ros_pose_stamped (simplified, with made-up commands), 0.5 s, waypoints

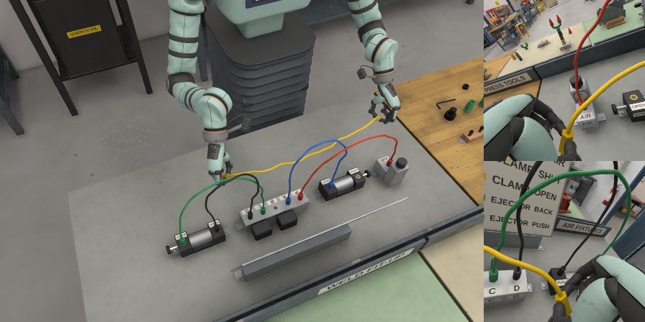R 494 -315 134, 14 26 -96, 71 -70 -8, 3, tips 14 27 90, 15 48 92, 6 38 52. L 470 174 134, 4 -33 -94, -89 -44 11, 3, tips 15 -27 91, 15 -48 92, 5 -38 53. Base. Camera 1048 -474 969, -57 21 -80, 37 93 -2
right_pose: {position: {x: 0.4938, y: -0.3151, z: 0.1335}, orientation: {x: -0.914, y: -0.378, z: -0.117, w: 0.092}}
right_gripper: {position: 0.0033}
right_thumb: {thumb_x: 0.0145, thumb_y: 0.0271, thumb_z: 0.0905}
right_index: {index_x: 0.0152, index_y: 0.0481, index_z: 0.0921}
right_middle: {middle_x: 0.0056, middle_y: 0.0379, middle_z: 0.0522}
left_pose: {position: {x: 0.4702, y: 0.1745, z: 0.1337}, orientation: {x: 0.843, y: -0.511, z: 0.104, w: 0.131}}
left_gripper: {position: 0.0030}
left_thumb: {thumb_x: 0.0154, thumb_y: -0.0274, thumb_z: 0.0906}
left_index: {index_x: 0.0153, index_y: -0.0482, index_z: 0.0915}
left_middle: {middle_x: 0.0053, middle_y: -0.0377, middle_z: 0.0527}
base: {forward: 0.0000, left: 0.0000, turn_left: 0.000}

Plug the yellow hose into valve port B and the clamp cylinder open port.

right_pose: {position: {x: 0.5204, y: -0.2569, z: 0.1183}, orientation: {x: -0.922, y: -0.174, z: -0.338, w: 0.074}}
right_gripper: {position: 0.0000}
right_thumb: {thumb_x: 0.0154, thumb_y: 0.0345, thumb_z: 0.0872}
right_index: {index_x: 0.0165, index_y: 0.0410, index_z: 0.0881}
right_middle: {middle_x: 0.0057, middle_y: 0.0372, middle_z: 0.0530}
left_pose: {position: {x: 0.5127, y: 0.1323, z: 0.1177}, orientation: {x: 0.841, y: -0.406, z: 0.307, w: 0.182}}
left_gripper: {position: 0.0000}
left_thumb: {thumb_x: 0.0164, thumb_y: -0.0420, thumb_z: 0.0827}
left_index: {index_x: 0.0186, index_y: -0.0343, index_z: 0.0817}
base: {forward: 0.0000, left: -0.0001, turn_left: 0.000}
